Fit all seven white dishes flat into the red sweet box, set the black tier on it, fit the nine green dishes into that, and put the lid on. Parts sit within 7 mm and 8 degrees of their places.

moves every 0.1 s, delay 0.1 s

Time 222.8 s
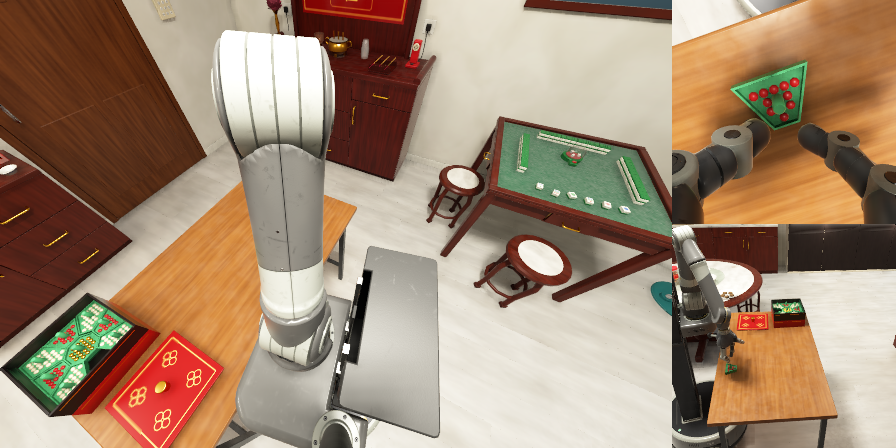C553 R460680358493600494426490433020t500477676i530625657m500521678r470623659e481529310 E424553

R500505500
R500513500
R500521500
R500525500
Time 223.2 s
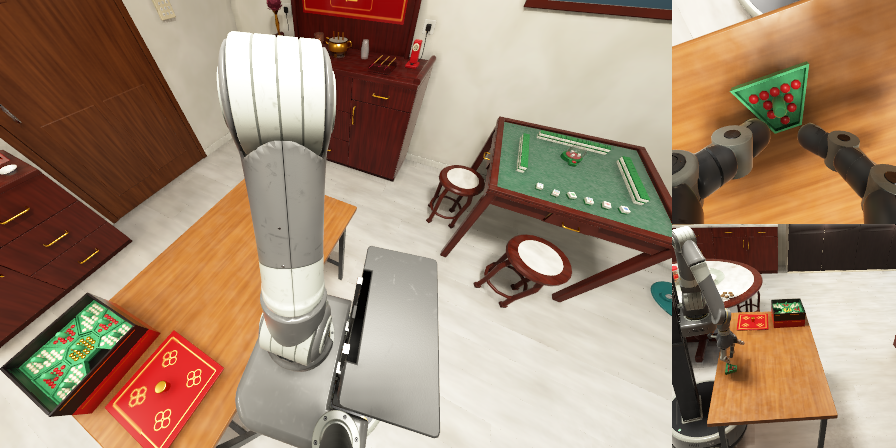C553 R460681358493600494426491433020t500477676i530625657m500521678r470623659e481530313 E424553

R499523500
R499517500
R500511500
hold
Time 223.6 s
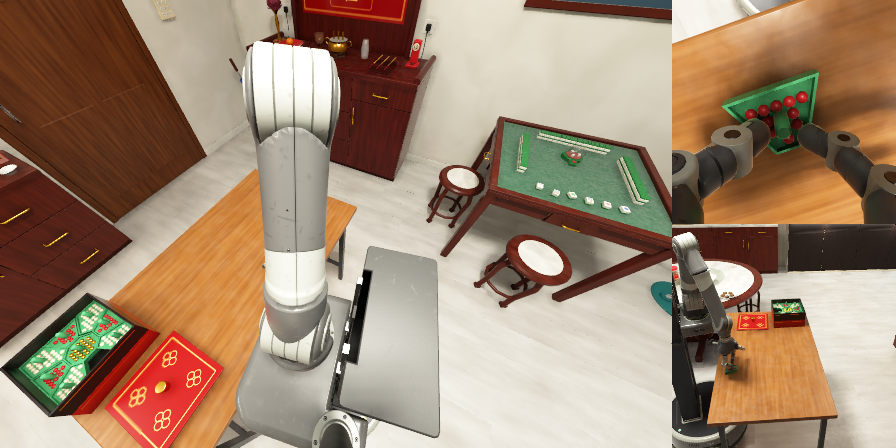C553 R459691358493600493426490433020t500477676i530625657m500521678r470623659e482534323 E424553

hold
R500500500
hold
R500500500t500505500m500495500r500502498
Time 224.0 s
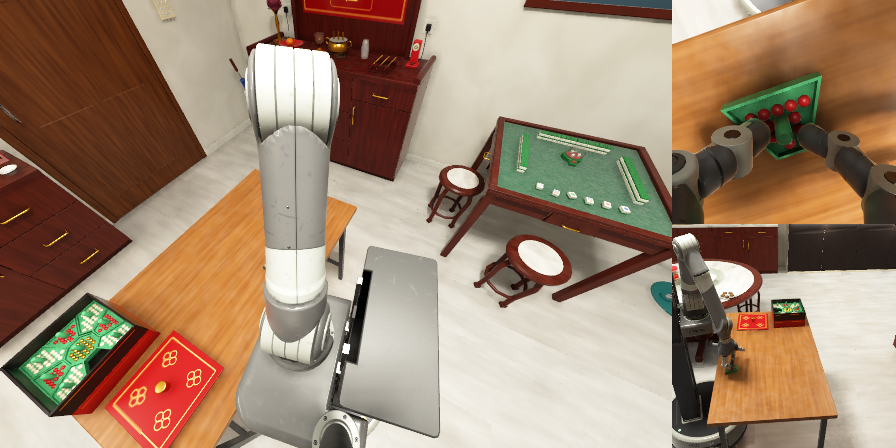C553 R460693358493600494426491433020t500477676i530625657m500521678r470623659e482535325 E424553

hold
Rt500505500
Rt500505500m500495500
Rt500505500m500495500
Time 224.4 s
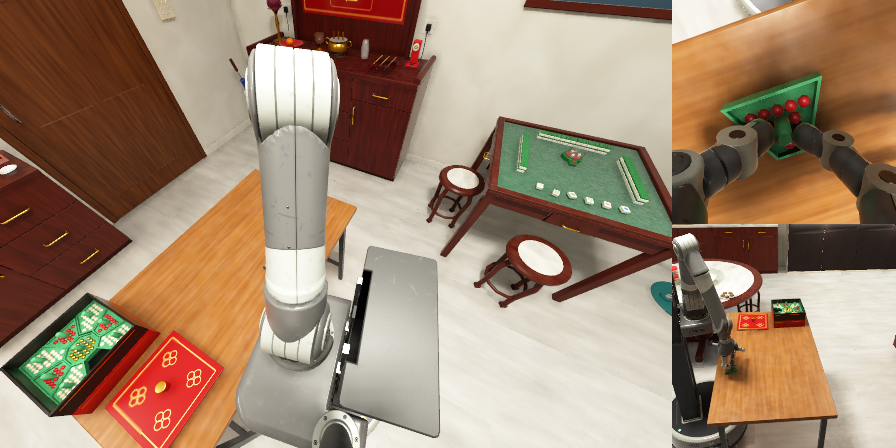C553 R460693358493600494426491433012t500481676i530625657m500517678r470622660e482535324 E424553

Rt500502499m500498499
Rt500506497i500496504m500491496r500501499
Rt500510495i500493506m500484492r500496503
Rt500511495i500493506m500482492r500493506
Rt500511495i500492506r500492506
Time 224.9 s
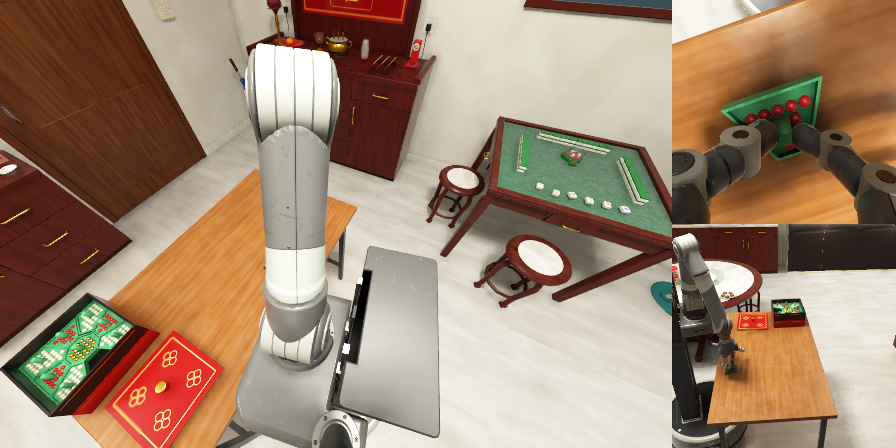C553 R460693358493600494426491433008t500484676i530622660m500515678r470620661e482535324 E424553

Ri500492506r500494504
Rt500511496i500492506r500495503
Ri500492505r500494504
Ri500507495r500507495
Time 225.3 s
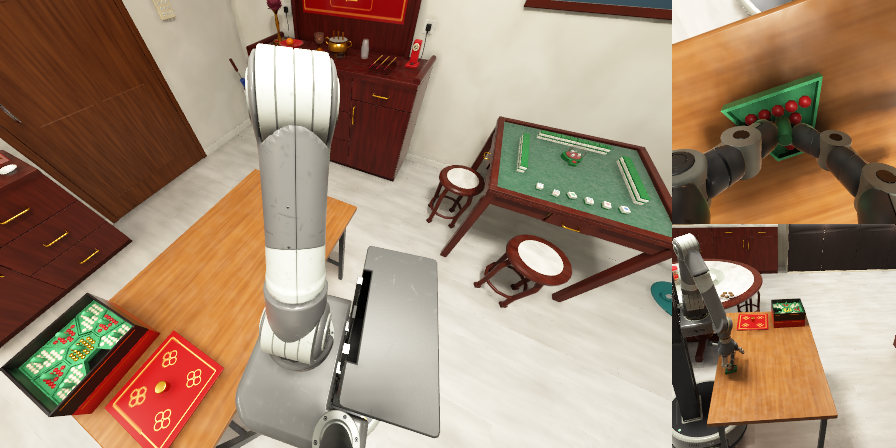C553 R460693358493600494426491433007t500484675i530612667m500515677r470610669e482535324 E424553

Ri500507495r500507495
hold
Ri500504497r500506495
Ri500504496r500506495
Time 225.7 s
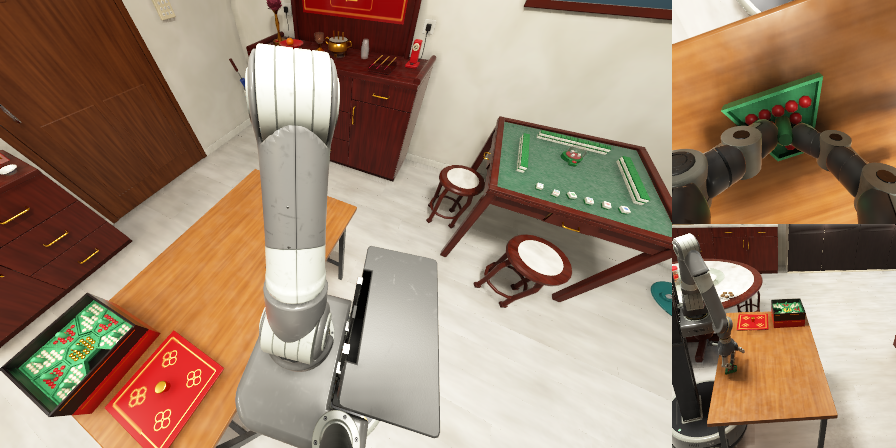C553 R460693358493600494426491433007t500484675i530617664m500515677r470615665e482535324 E424553

Rr500507494
Ri500503498r500507494
hold
hold
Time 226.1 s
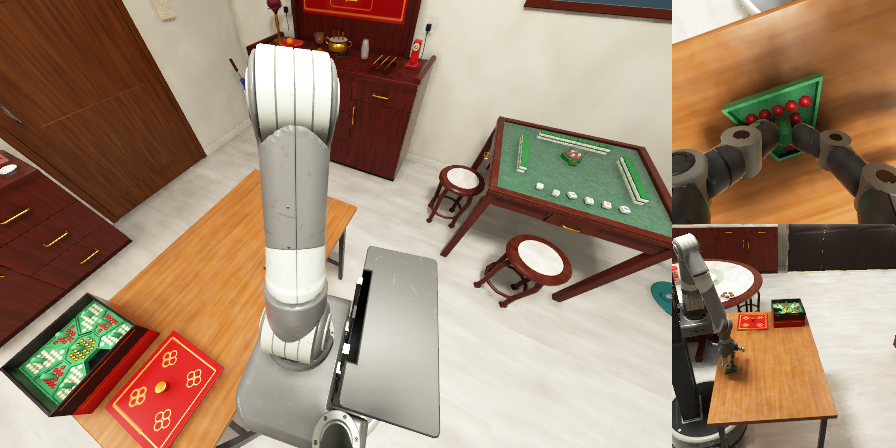C553 R460693358493600494426491433007t500484675i530617663m500515677r470622659e482535324 E424553

hold
R500487500
R499473499
R497460497
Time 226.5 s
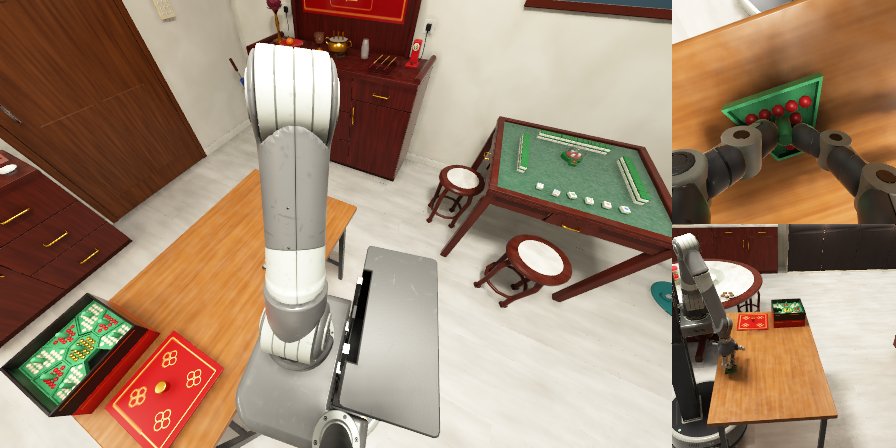C553 R460691358493600494426490433007t500484675i530622659m500515677r470625657e482534322 E424553

R492451495
R484447490
R475449484499499500500
R465458477
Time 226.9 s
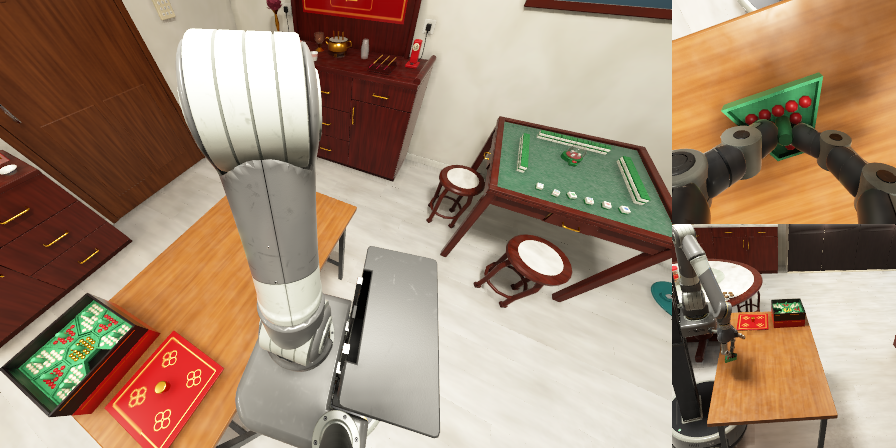C553 R456671356493600495426491433007t500484675i530622659m500515677r470625656e477526299 E424553

R457468472
R451481467
R449491465
R448497465
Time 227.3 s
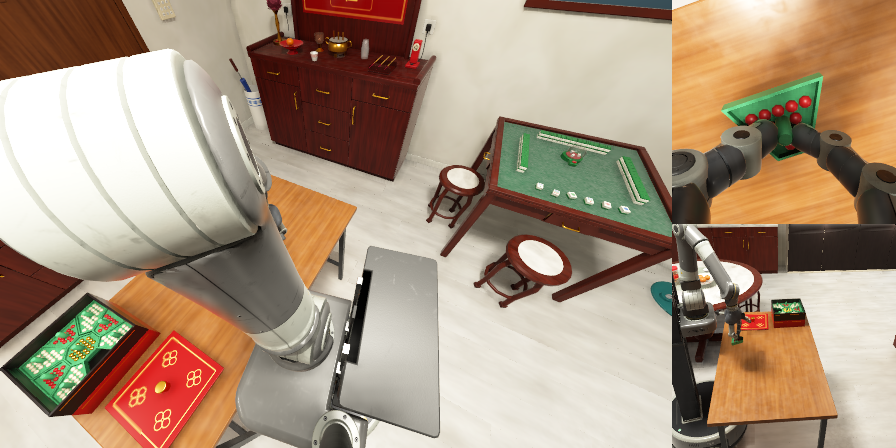C553 R438657344494600495427492432007t500484675i530622659m500515677r470625656e469524277 E424553

R447499465e496500492
R446500465e496500499
R447500465
R447500465499499502500
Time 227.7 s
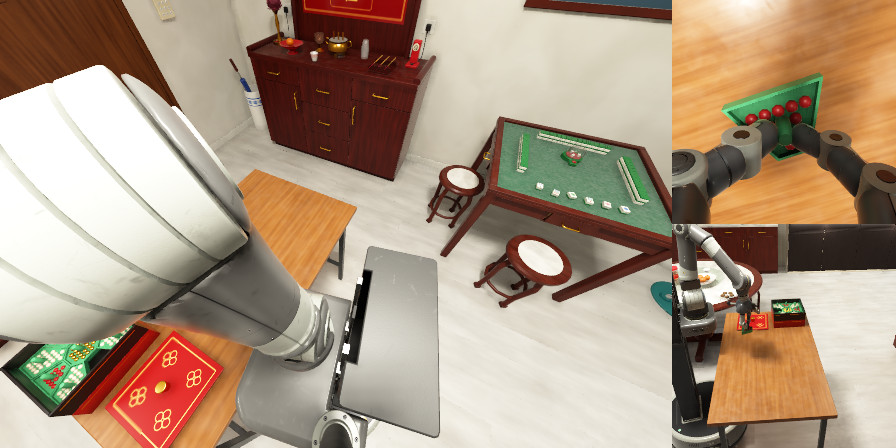C553 R416656329494600494427492433007t500484675i530622659m500515677r470625656e467524273 E424553

R447500466
R449500466
R452500468
R454501470
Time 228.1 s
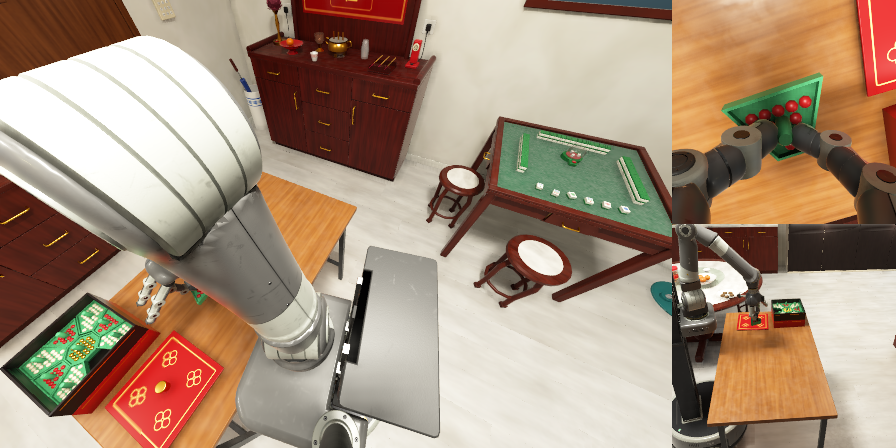C553 R393656313494600494427492432007t500484675i530622659m500515677r470625656e467524285 E424553

R457501472e481511549
R458500472
R457499472500499501500
R456500470
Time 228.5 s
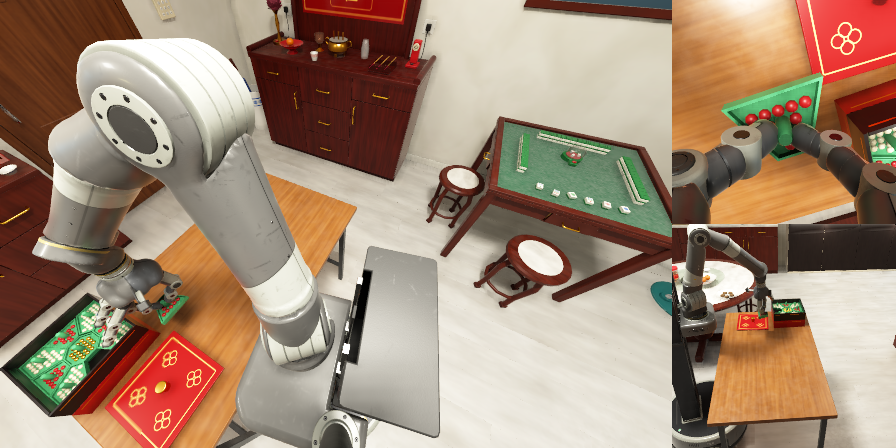C553 R376656302494600494427491432007t500484675i530622659m500515677r470625656e458529305 E424553

R453500468
R450500467
R450501466
R451503467
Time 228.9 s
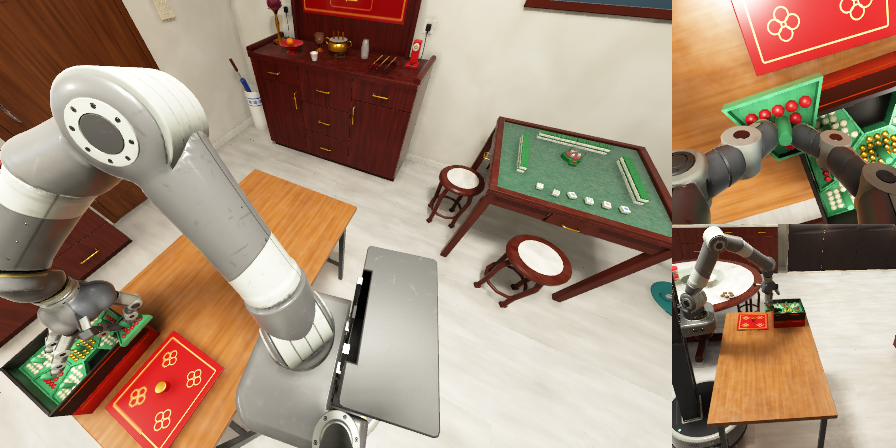C553 R353656287494600494428492432007t500484675i530622659m500515677r470625656e440536311 E424553

R456504470
R462507475
R472510482
R482512488
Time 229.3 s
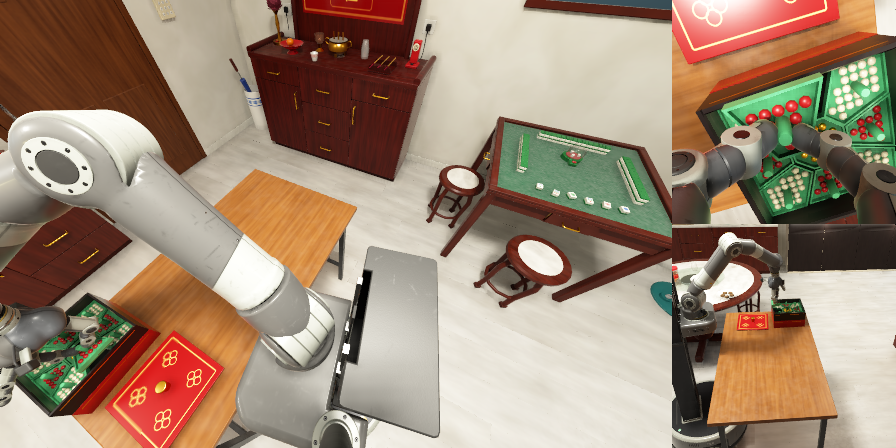C553 R334658274494600494428492432007t500484675i530622659m500515677r470625656e421546309 E424553

R491509494
hold
R500500501
hold
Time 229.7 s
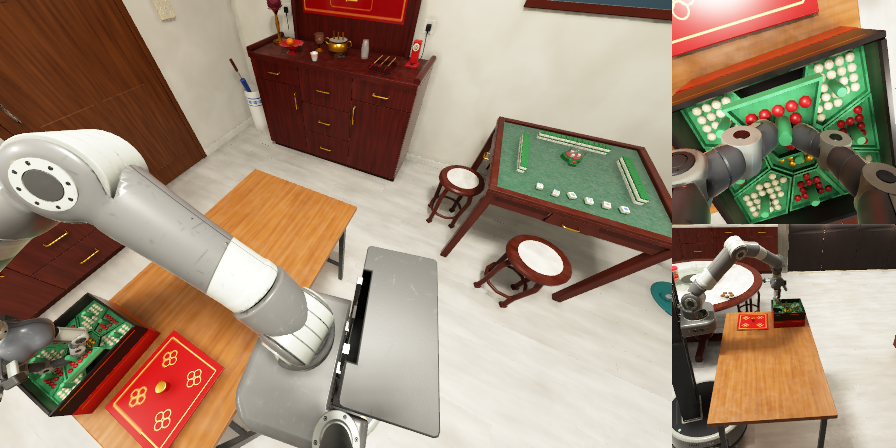C553 R329662270494600494428491432007t500484675i530622659m500515677r470625656e416550308 E424553

hold
R500503501499499500500
R500507501
R500510501499499499500
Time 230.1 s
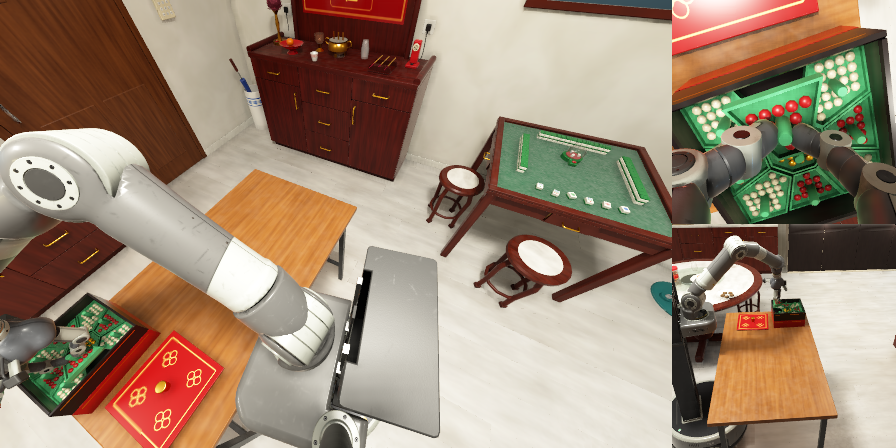C553 R329663271493600493428491431007t500484675i530622659m500515677r470625656e416550309 E424553

R500511500
R501512500e495506504
R503513499e496505504
R502512499
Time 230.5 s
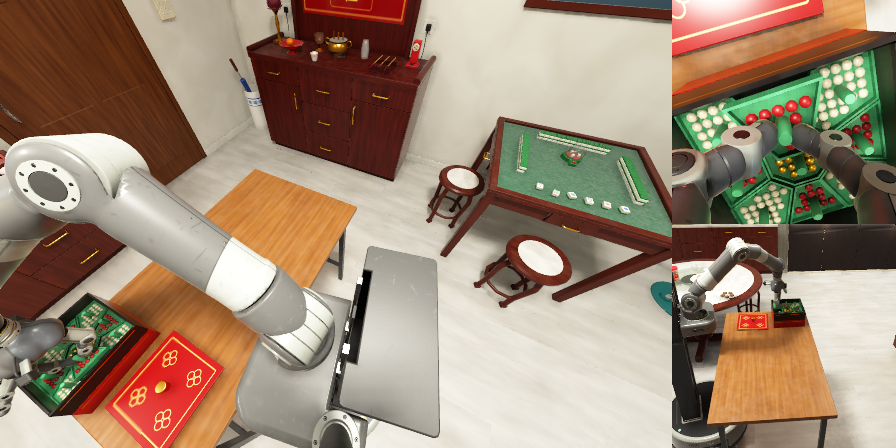C553 R329668271494600493429491431007t500484675i530622659m500515677r470625656e413553310 E424553

R501511499
R501511500
R501510500
R500509500
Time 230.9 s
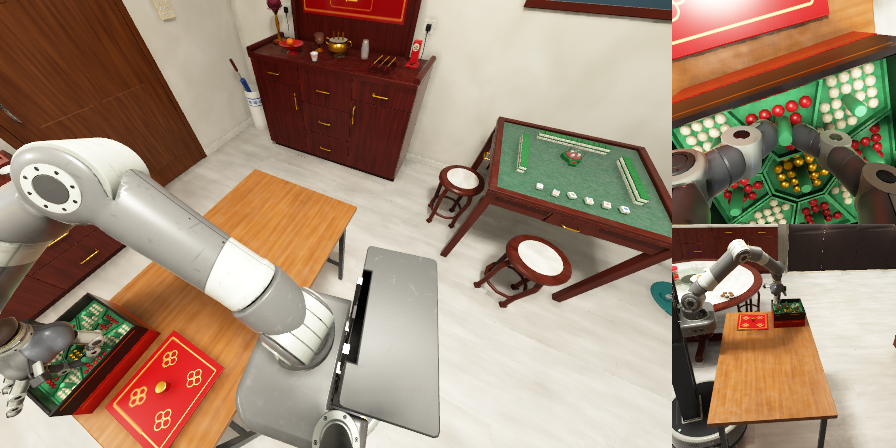C553 R330673270494600493429491431007t500484675i530622659m500515677r470625656e412555311 E424553

R500508500
R500507500
R500506500
R500504500
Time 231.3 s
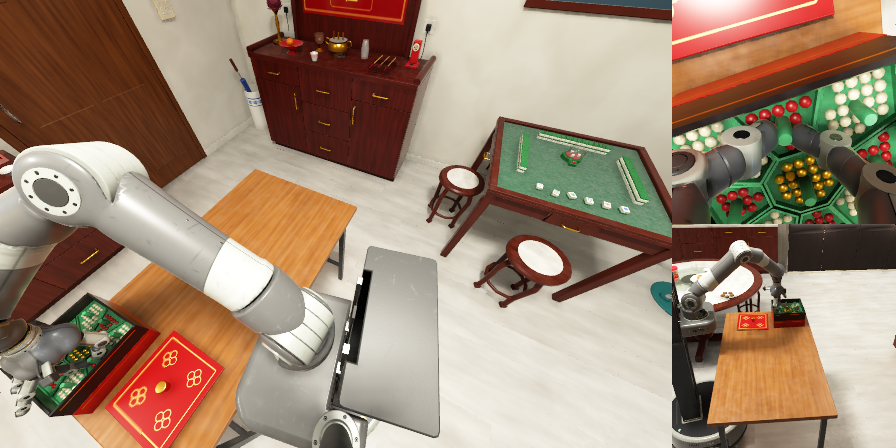C553 R330677270494600493429491431007t500484675i530622659m500515677r470625656e410556311 E424553

R500502500
R500501500
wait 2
Rt500507498i500503498m500489496r500501499
Rt500502499i500501499m500497499r500501500
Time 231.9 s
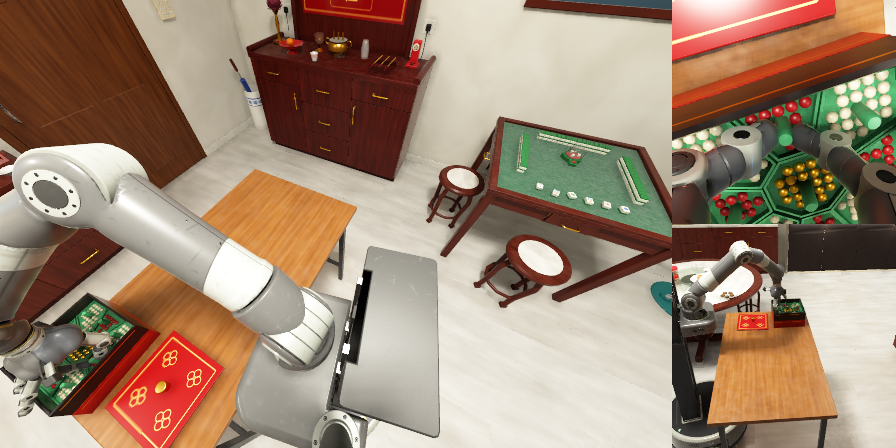C553 R330678270494600493429491431007t500484675i530622659m500515677r470625656e410557311 E424553

Rt500499500i500499501m500501500
Rt500498500i500499500m500502500r500499501
Rt500496500i500503497m500503500
Rt500496500m500503500
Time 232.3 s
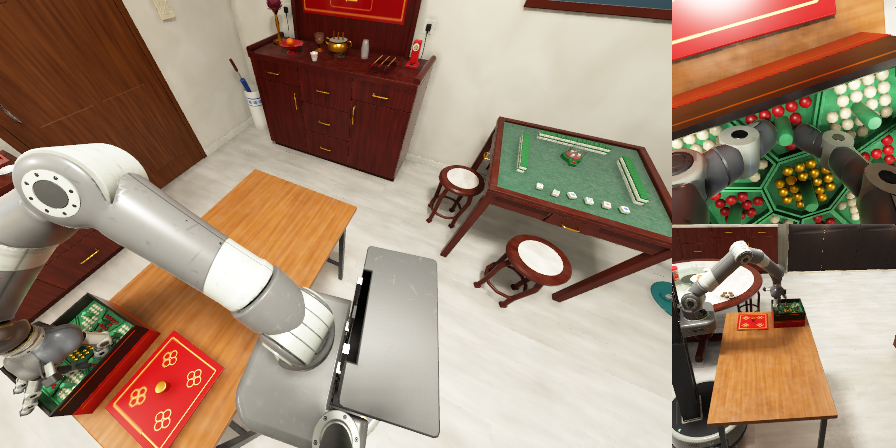C553 R330678270494600493429491431011t500482676i530620661m500517678r470625657e410557311 E424553

Rt500496500m500503500r500502498
Rt500496500m500501500
hold
Rt500497500
R500497500
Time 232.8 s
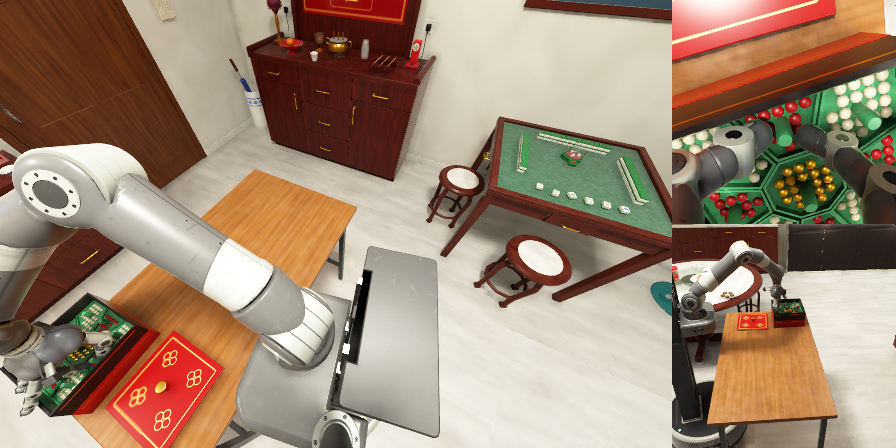C553 R330678270494600493429491430017t500479675i530620661m500520678r470623658e410557311 E424553

R500486500
R500475500i500505496m500501500
R501468500r500502498
R500471500
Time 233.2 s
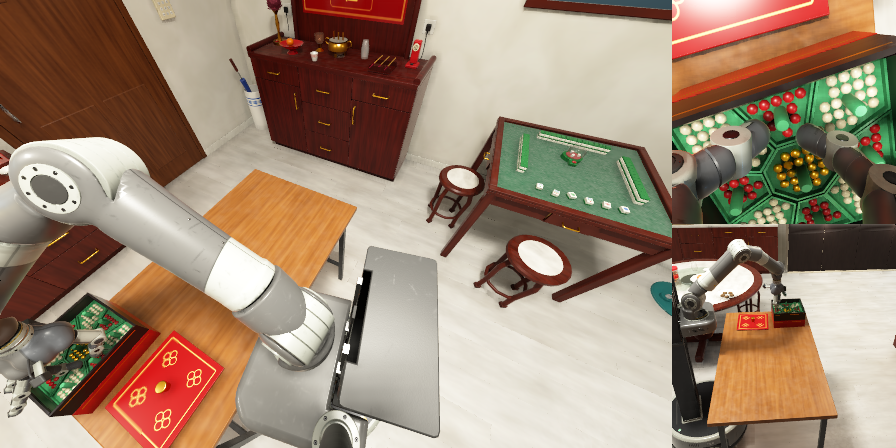C553 R330672270494600493429491430019t500477675i530621660m500520678r470623658e412554310 E424553

R500483500i500501499
Rm500501500
hold
hold
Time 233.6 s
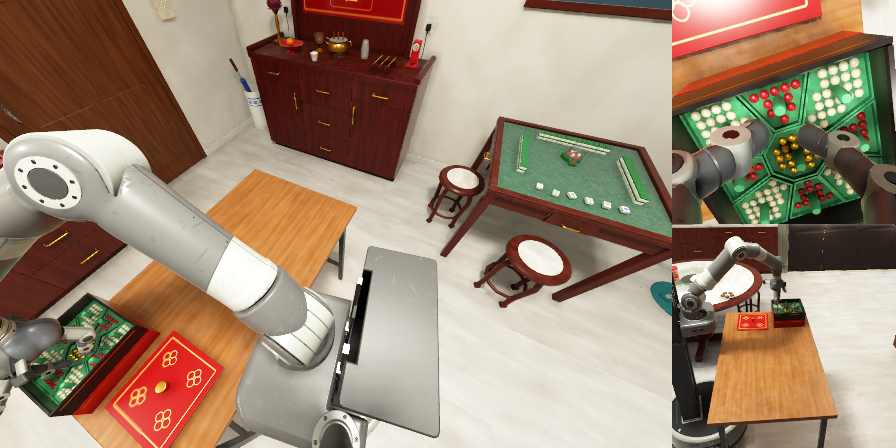C553 R330664270494600493429491430020t500477675i530625657m500521678r470623659e415551309 E424553

Rt500499501m500501501
Rt500486505i500494505m500514504
Rt500462508i500482513m500532505
Rt500445503i500473517m500555502
Rt500442496i500473516m500554497
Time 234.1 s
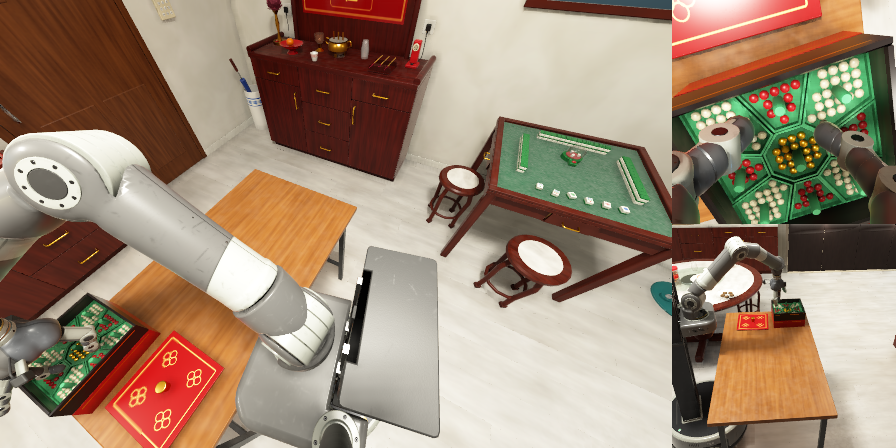C553 R330665270494600493429491430046t500465680i530618662m500534682r470623659e415551309 E424553

Rt500461493i500482509m500535495
Rm500519495
Rt500491496
Rt500496498
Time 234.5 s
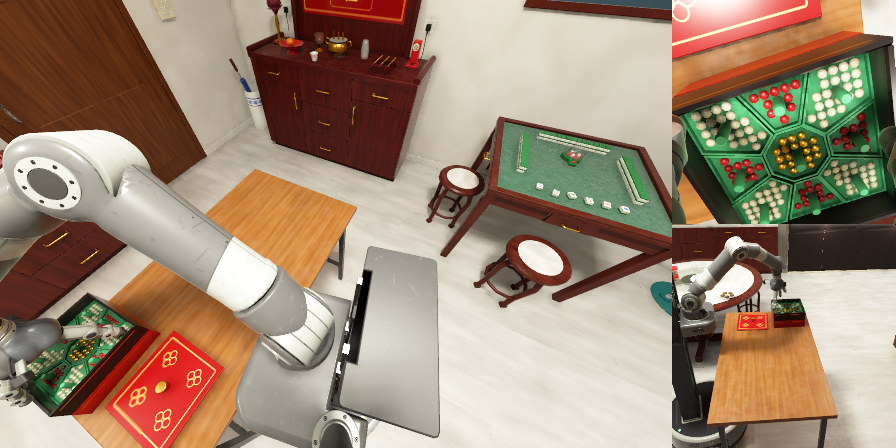C553 R330665270494600493429491430152t500410677i530591678m500588679r470623659e415551309 E424553

R503500499t500503499i500493501m500494500r500502498
R513500496t500511500i500487501m500488500
R526500492501500500500t500511500i500488500m500489500e514488499
R538499487502499499500t500510499i500490499m500490499
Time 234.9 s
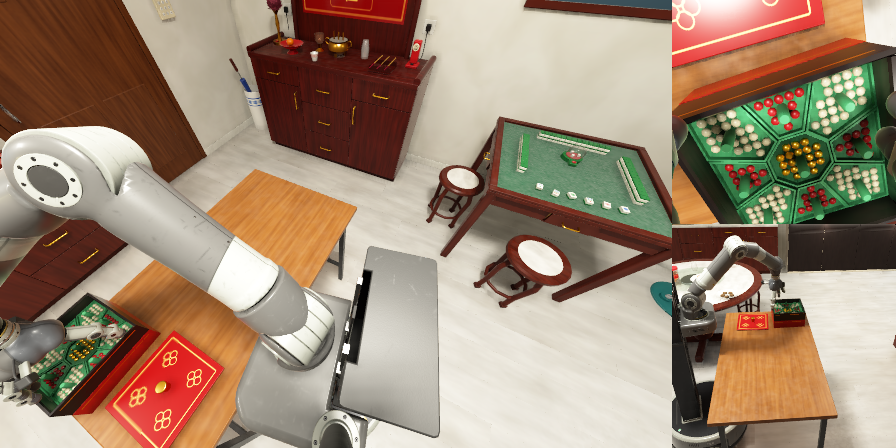C553 R334665269494600493429491431141t500416677i530581679m500581679r470622659e417550309 E424553

R546500484t500508499i500490499m500490499
R552501481501499499500t500507500i500489500m500489500
R554505482502499498500t500506500i500488500m500488500
R552513482502499498500t500507500i500488500m500488500
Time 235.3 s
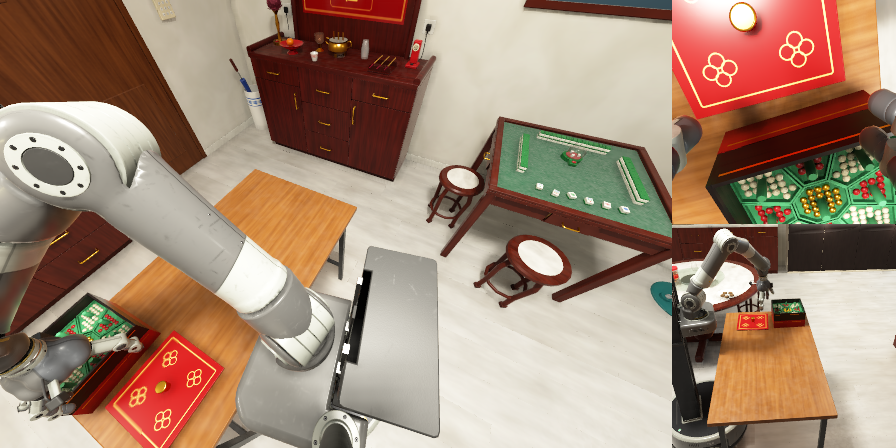C553 R351665263495600495429493430122t500425676i530570678m500570678r470622659e427541305 E424553

R544522484501499498500t500507500i500488500m500488500
R531528489501499498500t500508499i500488500m500488500
R518530494t500509499i500488500m500488500e485508499
R509527497t500510500i500488500m500488500e482511501
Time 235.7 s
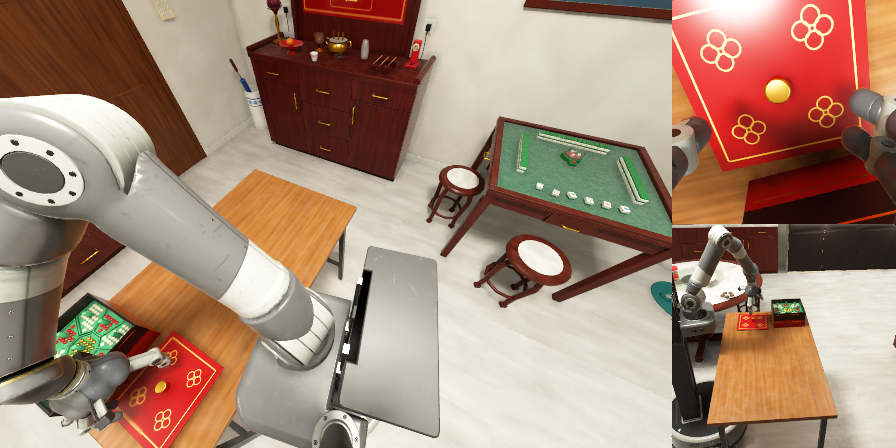C553 R371675256497600498430496428097t500433676i530554678m500553678r470622659e431537299 E424553

R504520499t500510500i500488500m500488500e486509500
R501510500t500511500i500488500m500488500e492505500
R500502500t500510500i500488500m500488500
Rt500510500i500489500m500490500
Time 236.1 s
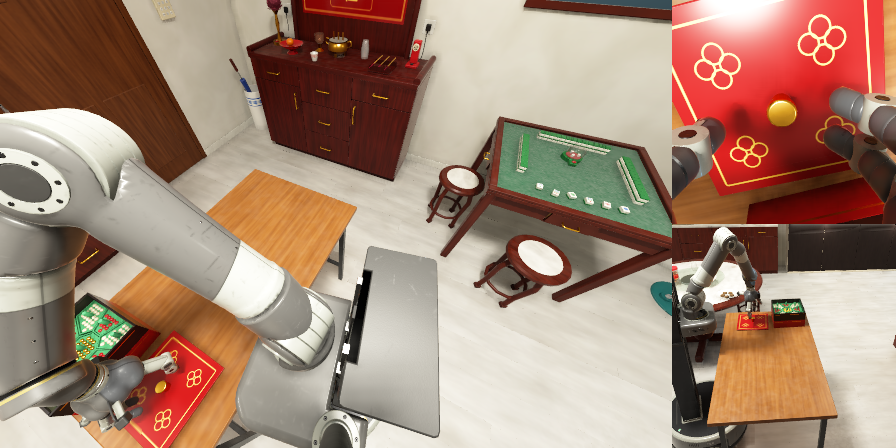C553 R373683255498600498430497428071t500445676i530539678m500539678r470622659e426540300 E424553

Rt500512500i500495500m500495500
Rt500512500i500496500m500496500
Rt500512500m500498500
Rt500512500
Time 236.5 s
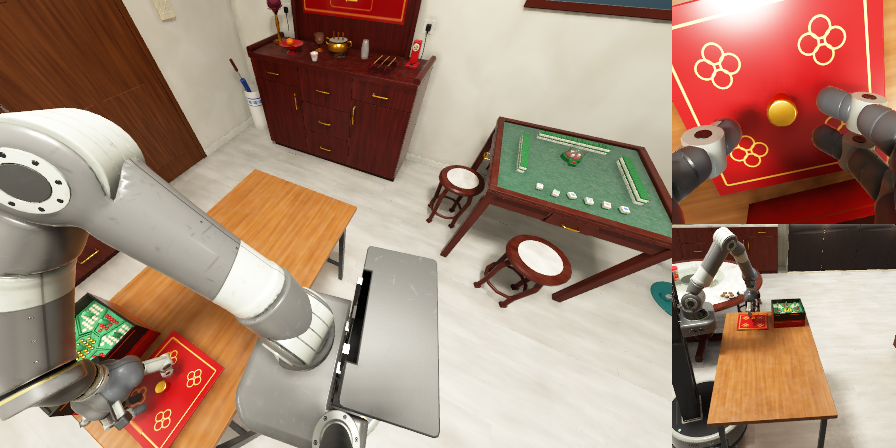C553 R373682255498600497430496428051t500457676i530532678m500532678r470622659e426540300 E424553

Rt500505499i500495499m500495499r500502498
R499505502t500503500i500499500m500499500
R496513504501500500500t500505499i500497499m500497499
R495521505t500513497i500493498m500493498r500499500
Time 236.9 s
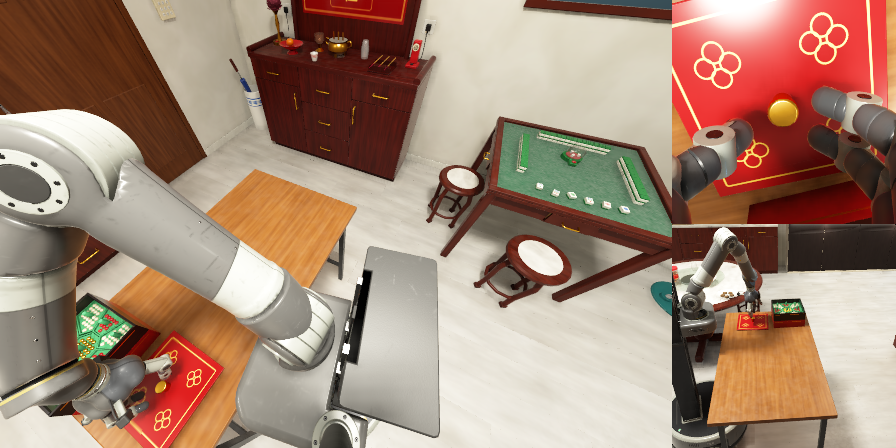C553 R372684256498600498430497428041t500464676i530529678m500529678r470621660e425540300 E424553

R496525503t500502500i500502500m500502500r500504496
R499523502i500504501m500504501
R500517501r500506494
R500511500r500503497
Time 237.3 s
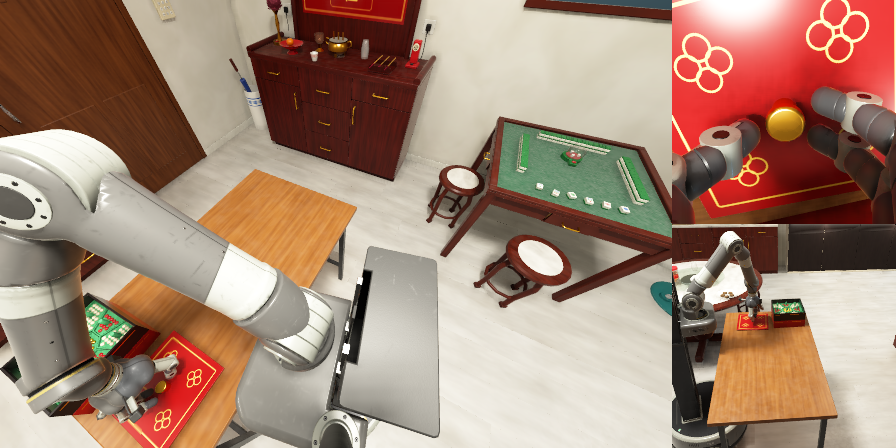C553 R371694257498600498430497428037t500469675i530529678m500529678r470620661e417546299 E424553

Rr500503497
Rr500503497
Rr500503497
Rr500503497
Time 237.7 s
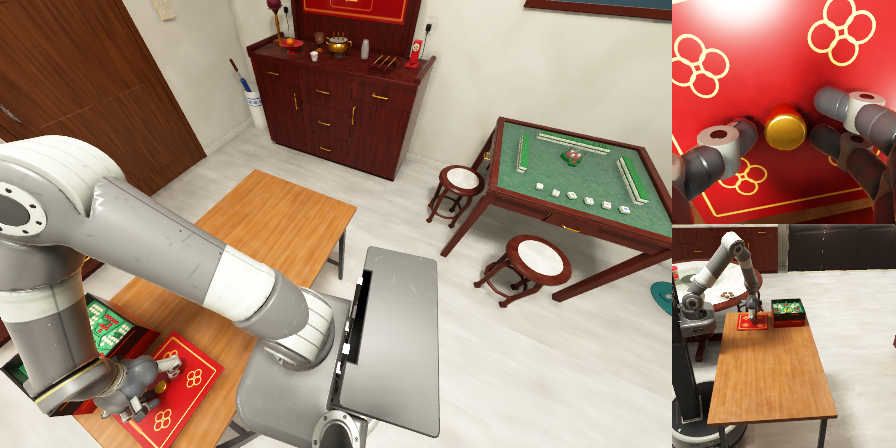C553 R371696257498600498430497428039t500467676i530530678m500530678r470618663e415547298 E424553

R500500500t500504500i500495500m500495500r500507494
hold
Rt500504500
Rt500504500i500495500m500495500
Rt500504500i500495500m500495500
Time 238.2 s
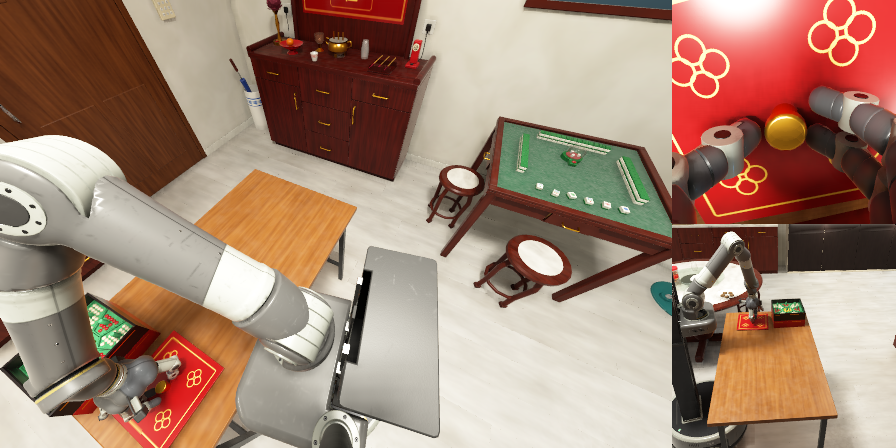C553 R371696257498600498430497428032t500471676i530526678m500526678r470623658e415547298 E424553

Rt500504500
Rt500504500i500495500m500495500
Rt500504500i500495500m500495500
Rt500504500i500495500m500495500
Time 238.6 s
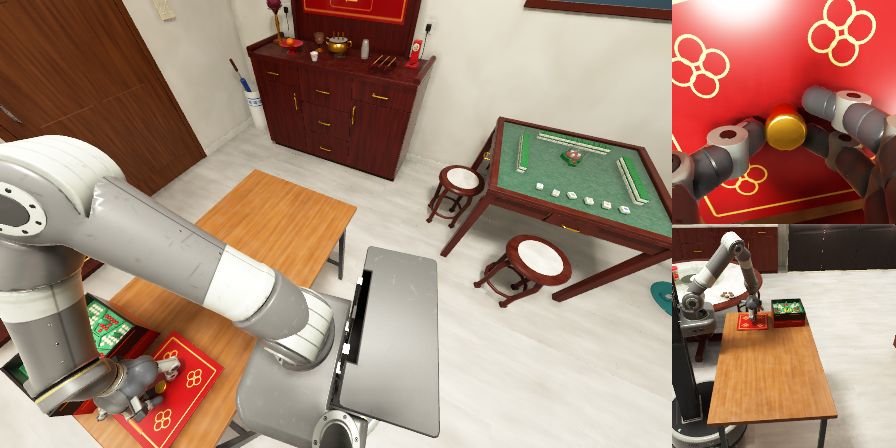C553 R371696257498600498430497428023t500475675i530521678m500521678r470624657e415547298 E424553

Rt500504500i500495500m500499500
Rt500499500i500495500m500501500
Ri500495500
Ri500495500
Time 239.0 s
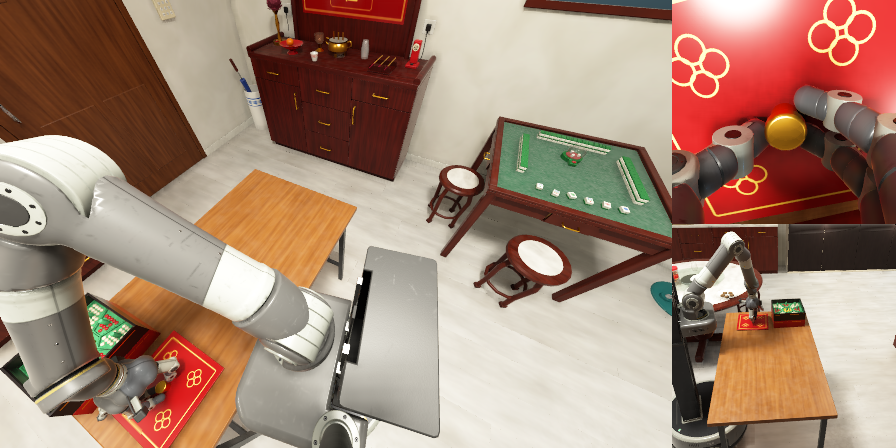C553 R371696257498600498430497428018t500478676i530515678m500519678r470624657e415547298 E424553

Ri500495500
Ri500495500
Rt500503499i500498499m500496499
Rt500511497i500493497m500491497r500497502
